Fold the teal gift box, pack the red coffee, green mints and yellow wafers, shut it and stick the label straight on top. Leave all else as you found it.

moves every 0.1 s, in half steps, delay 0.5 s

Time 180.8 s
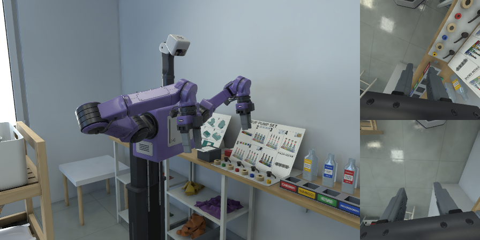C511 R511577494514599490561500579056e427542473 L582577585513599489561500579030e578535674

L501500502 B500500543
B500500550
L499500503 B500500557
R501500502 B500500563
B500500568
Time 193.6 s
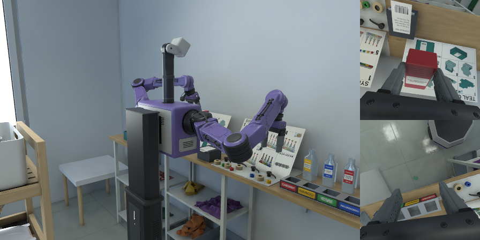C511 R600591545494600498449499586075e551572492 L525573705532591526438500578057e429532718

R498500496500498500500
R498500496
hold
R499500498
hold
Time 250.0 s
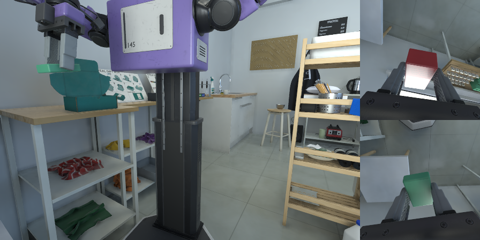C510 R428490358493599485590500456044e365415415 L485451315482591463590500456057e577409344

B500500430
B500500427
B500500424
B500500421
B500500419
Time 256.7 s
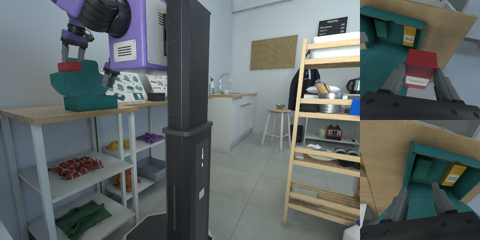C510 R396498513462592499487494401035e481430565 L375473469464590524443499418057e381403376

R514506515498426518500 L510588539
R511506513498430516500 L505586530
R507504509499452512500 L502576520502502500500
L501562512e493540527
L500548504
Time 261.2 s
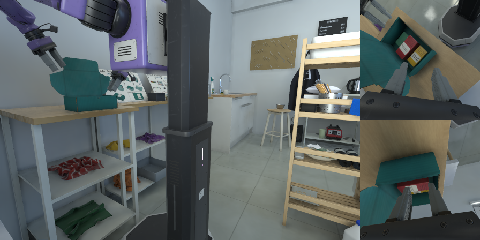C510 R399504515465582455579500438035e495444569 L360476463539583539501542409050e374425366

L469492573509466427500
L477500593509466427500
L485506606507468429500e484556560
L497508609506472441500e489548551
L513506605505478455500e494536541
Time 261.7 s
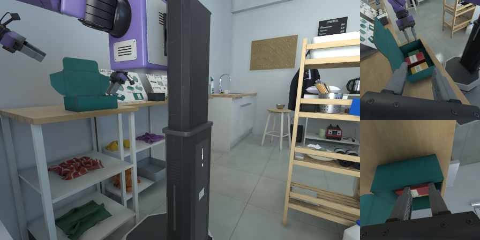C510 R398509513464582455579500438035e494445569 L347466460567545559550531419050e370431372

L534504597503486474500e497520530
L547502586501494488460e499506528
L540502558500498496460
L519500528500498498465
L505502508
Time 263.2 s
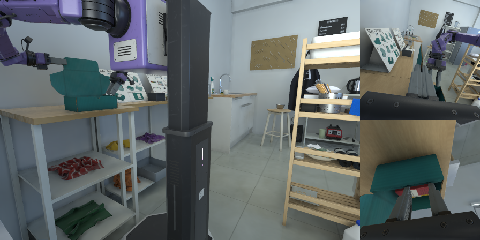C510 R398509513464582455579500438035e494445569 L351466494562500579579500438002e367442388

L524538483578500599500
L519540488578500599500e508540479
L513542493576500599500e509544485
L506542497576500599500
L500540502579498601500
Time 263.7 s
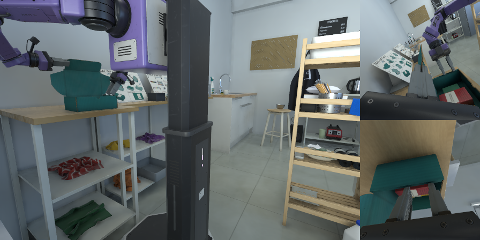C510 R398509513464582455579500438035e494445569 L358469489562500579552575459002e368446377

L495536507579498601500
L491532509574498593500
L491520507551498563500
L494510505525498532500
L498502502509500509500
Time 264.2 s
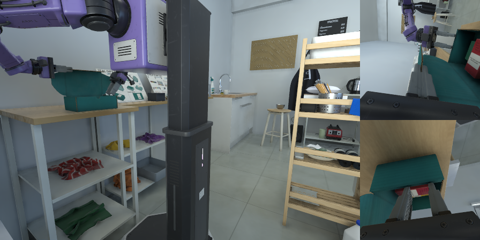C510 R398509513464582455579500438035e494445569 L362479486562500579480597516002e370455375

hold
L500498502502500500500
hold
hold
hold
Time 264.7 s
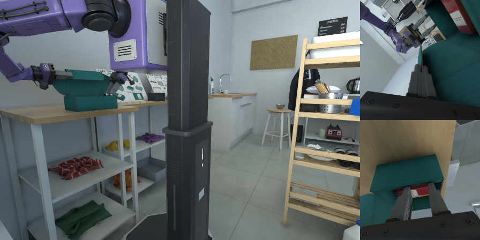C510 R398509513464582455579500438035e494445569 L361484487561501579437561548002e370460376

hold
L500498500497500494500
L506490497479500470500
L509480493456500440500
L508470495440500420500e499474486
Re500510500 L504466498433500412500e497472490
L498464502435500412500
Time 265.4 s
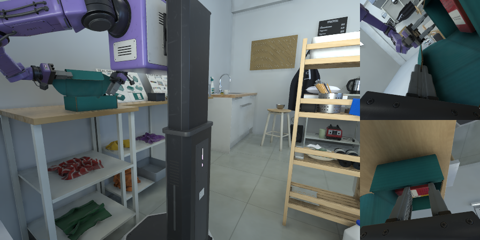C510 R398509513464582455579500438035e494445569 L361484487561501579437561549002e370460376

R502502504 L494466505440500420533
R510472519498500500500 L495476507460500446500
R515442533496500502500
R513442529
R507468513 L502500498
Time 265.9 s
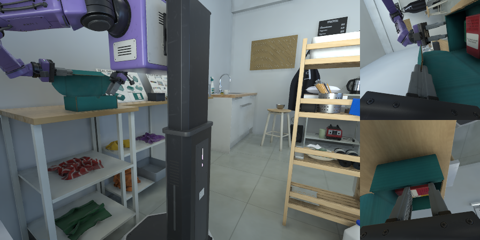C510 R398509513464582455579500439035e494446569 L362478486561501579479597515002e370453374

R502492502 L500500498500500500500
hold
hold
hold
L502500500
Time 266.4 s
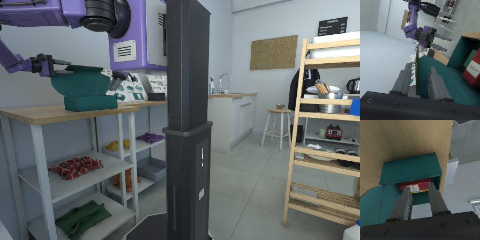C510 R400501518463581453579500438035e499444570 L361475487561500579509599492035e369451375

hold
hold
hold
R503462532494500505500 L465496457493500489500
R506426564489500509500 L433490416484500478500
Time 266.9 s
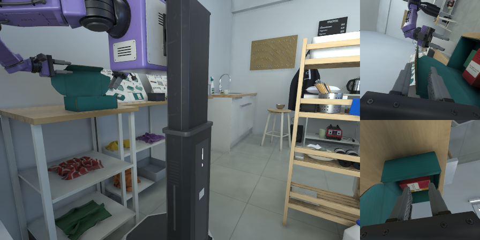C510 R400500518464581453579500439035e499444570 L361475487561500579510599492035e369451375

R501402590489500511500 L415486398475502470500
R490404598493498511500 L422484407471506471500
R471412606501496508500e488484499 L437486430476510484500
R458424603507496505500e464484500 L453490453488516505500
R465450572508498501500e464490500 L473496477503522530500
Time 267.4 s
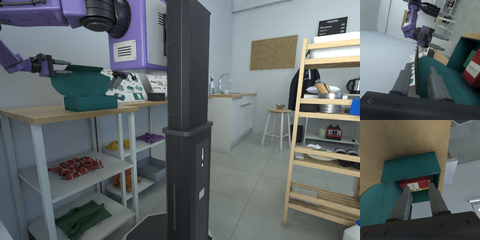C510 R400499519463580453579500439035e500443570 L360475485562500579511599491035e369451374

L487500491515528549500
L498502500524532562500
L500502504529532567500e492492543
L501504508529532569500
L499508508527532570500
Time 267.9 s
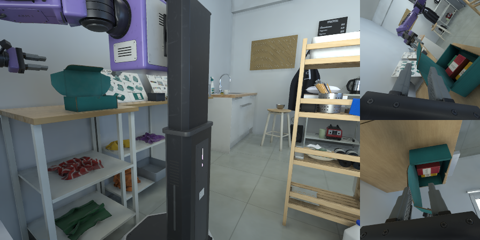C510 R396477544458576450580504440035e502439570 L343472466566506575522594473035e369447374

L497508508527534570500
L495506507527532568500
L495506509529532567500e498488502
L493506509529532569500
L491506509529532569500
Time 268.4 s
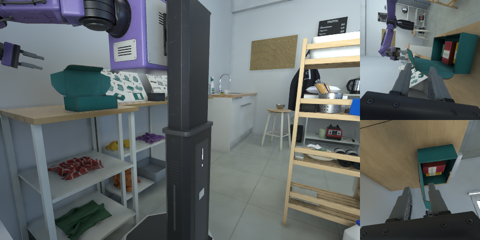C510 R394475546458577451580505440035e501439570 L342472466575528560470595493035e367445383

L489504509529532569500
L489504511527532570500
L489502511527532570500
L489500513529532569500e505502467
L489502511527530564500e507508465
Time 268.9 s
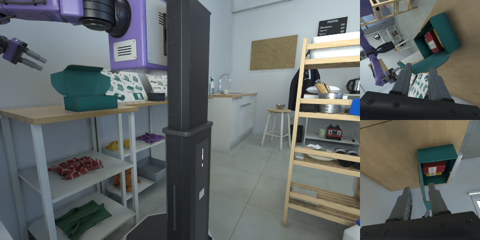C510 R394475546458577451580505440035e501439570 L341474468568552552430568522035e367442384

L493502509519520544500
hold
R500500500 L500500500503502506500
hold
hold
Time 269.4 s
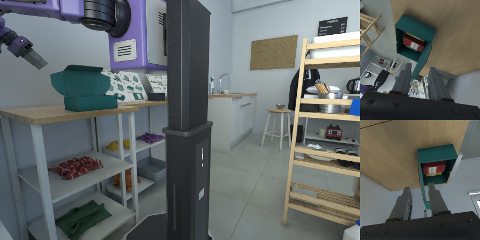C510 R394475546458577451580505440035e501439570 L338475471543574552417510555035e368440377

R493510495498502498500 L503510510500500498500
R485522487498504496500 L506522519498500496500
R480532484496504496500 L509532527495500494500
R478534484496504496500 L507532529495500494500
R480534482 L511532527
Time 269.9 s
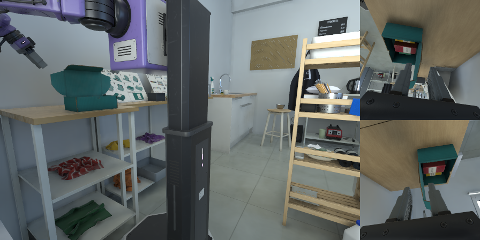C510 R394475546458577451580505440035e501439570 L337475471536577554421495561035e369440375

R482534478500502498500 L517534524
R483534476 L518536522
R483532476 L518534522
R488522483 L512522515
R493512493500500500465 L507510507500500500465
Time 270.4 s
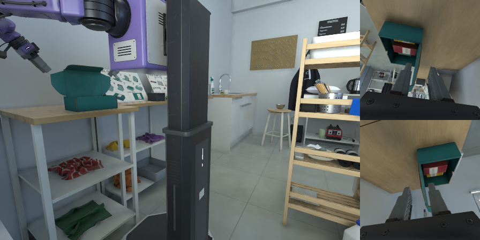C510 R391481543459576450578501438035e498440569 L339480476538577552421499561035e368442380

hold
hold
hold
hold
hold
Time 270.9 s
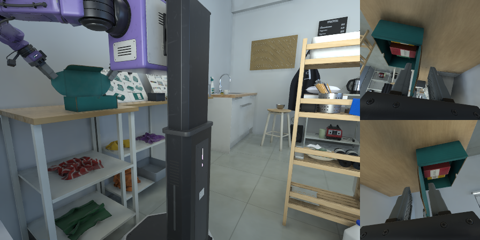C510 R387487538460577450578501438035e493441569 L342487481538577552421499561035e367444382

hold
hold
hold
hold
R502498500500504502500 L500500500500496500500
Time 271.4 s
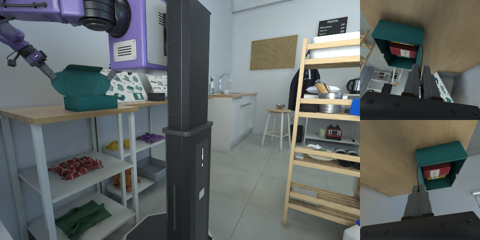C510 R387488538460577450578501438002e493442569 L342487481538577552421499561002e367444382

R507500493500522502500 L508500495502478502500
R515500486502544504500e528496503 L517502490502454502500e515500426
R522502478502566504500 L529502485504434504500e524494401
R523502470503580506500 L535504484504420504500e530488400
R521504466501584506500 L537504488504418502500e530484417
R517504466498582504500 L535506492504418502500
R509504467498580504500 L536506496504420500500
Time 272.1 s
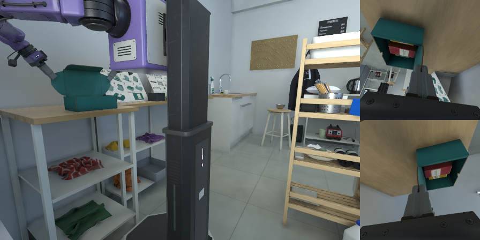C510 R387488538455577454573502432002e495441569 L343487481534577555416499554002e368444381

R505506467498580504500 L536506500506422499500
R499504466499580506500 L535508505506422499500
R495506466497582508500e384488484 L531508511508420499500e479500546
R489504469497582508500e364486472 L530508515508418497500e468502580
R485504469495584509500e350482451 L526508521510416497500e465500608
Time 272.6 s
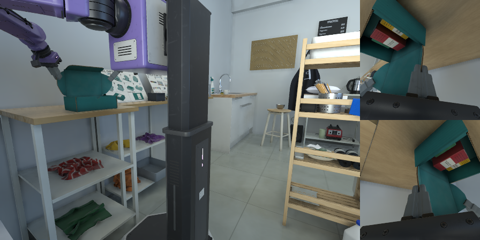C510 R393488530432573495513505401002e505438570 L351488478488573567401495487002e374440359

R487506473499568512500e372484449 L524510518512432501500e474498599
R498510480506540518500 L519514506513462509500e486510560
R511518485514514523500 L518520494518488518500e495528511
R520524484523502528500 L520528484521498526500
R524532481528502533500e460540480 L522534480526500534500
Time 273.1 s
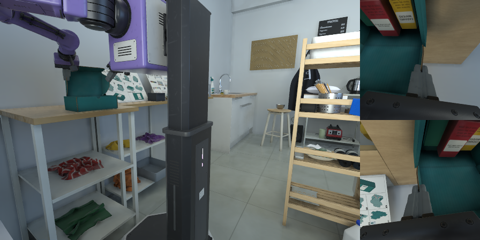C510 R392489522438569538449502414002e478434565 L359488480447568551430499429002e370439371

R522536480530502539500 L522540480530500537500
R520540480532500541500e478620484 L520544482530500539500
R516540482530500539500e511658489 L518544484530498535500e494528543
R517540486528500537500e533664489 L519546486528498533500e487482588
R515538490528500533500e536630480 L513544491526500534500e487472610
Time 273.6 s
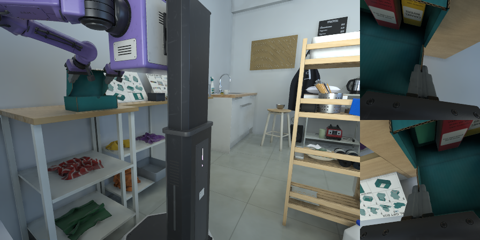C510 R394492518435553555435499424002e466435559 L364491480431552550442501418002e368443378

R512532495523498526500e528586481 L509536493519502526500e495486589
R506518495 L504522496509502513500e501496552
R502506498504500504516 Le500496518
hold
hold
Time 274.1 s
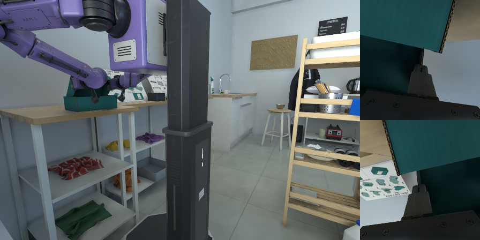C510 R398501514425515564435496424002e464462555 L368500476420514558442504419002e368452384

hold
R507498493
R522496482500498498500e520526496
R535496470500498496500e531542493
R543496465e537552490
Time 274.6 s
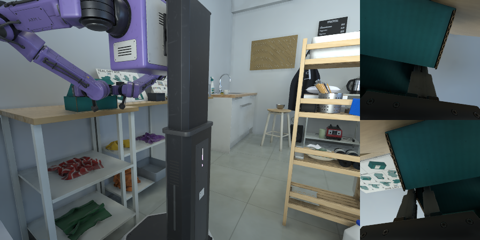C510 R399504514424503564436496424018e467473552 L369503475419502559441504419002e367451395

R548496497502498498500e543522510
R554498553502496498500
R545498602499496492500
R523496626492496483500
R494492623483498470500
R471488610476496458500
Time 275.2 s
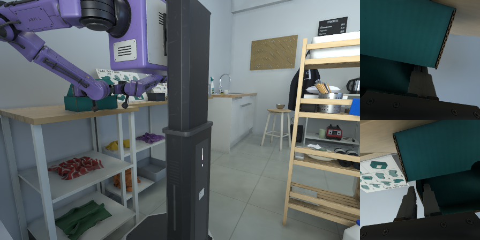C510 R406503508423505564436497423018e474481552 L369503475419502559441504419002e367451395

R463482588473494449500
R465476566472490441500
R474468541473486436500
R484462518477482436500
R490458499479476436500
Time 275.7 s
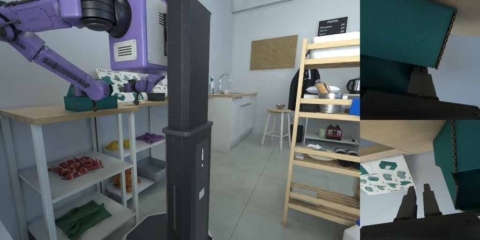C510 R411502531422519560439501421018e487451567 L369503475419502559441504419002e367451395

R492458485483470435500
R493458475486464437540
R492460465488460441540
R492460457490454445540
R491462447493450446531
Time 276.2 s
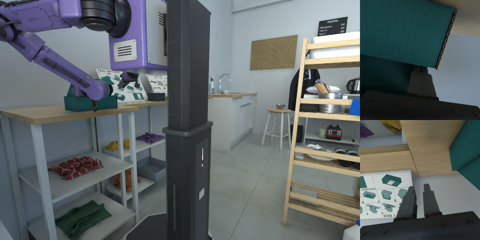C510 R405496543437563546450512414018e499428568 L369503475419502559441504419002e367451395

R488466439493446450500e437470476
R485470433493442454500e431480475
R480474426492438461500e427488473
R478478418492434465500e420490468
R471490411493434469500e412498463
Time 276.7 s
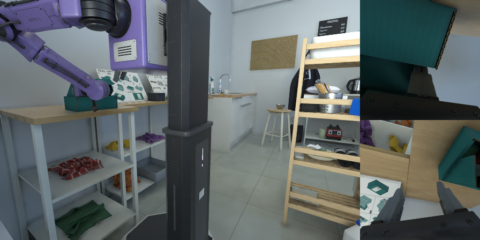C510 R404487537460588525481519404066e496417564 L369503475419502559441504419002e367451395

R464502403493434473500e403508456
R453516396492434477500e394522448
R446530387490434479500e389536439
R454532404490446485500
R472522443493468493500
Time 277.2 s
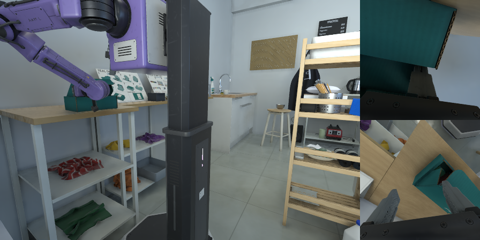C510 R400480521485599507533512406088e480411558 L369503475419502559441504419002e367451395

hold
R500502498
hold
hold
R494520497500502500500
